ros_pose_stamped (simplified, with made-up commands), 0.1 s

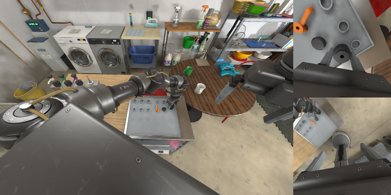R 367 -124 1358, 0 0 -100, 0 -100 0, 110. L 607 77 882, 0 0 -100, 92 -38 0, 51. Base. Head 30 53. Camera 115 37 1592, 52 30 -80, 50 -87 0
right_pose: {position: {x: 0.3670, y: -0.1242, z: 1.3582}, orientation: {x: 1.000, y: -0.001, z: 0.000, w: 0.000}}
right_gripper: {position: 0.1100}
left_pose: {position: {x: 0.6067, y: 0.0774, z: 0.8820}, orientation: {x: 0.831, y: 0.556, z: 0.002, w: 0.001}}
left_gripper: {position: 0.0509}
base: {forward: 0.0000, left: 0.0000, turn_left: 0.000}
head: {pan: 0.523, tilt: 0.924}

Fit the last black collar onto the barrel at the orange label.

right_pose: {position: {x: 0.3671, y: -0.1238, z: 1.3582}, orientation: {x: 1.000, y: -0.001, z: 0.000, w: 0.000}}
left_pose: {position: {x: 0.6062, y: 0.0788, z: 0.8866}, orientation: {x: 0.830, y: 0.557, z: 0.002, w: 0.001}}
left_gripper: {position: 0.0440}
base: {forward: 0.0001, left: 0.0000, turn_left: 0.000}
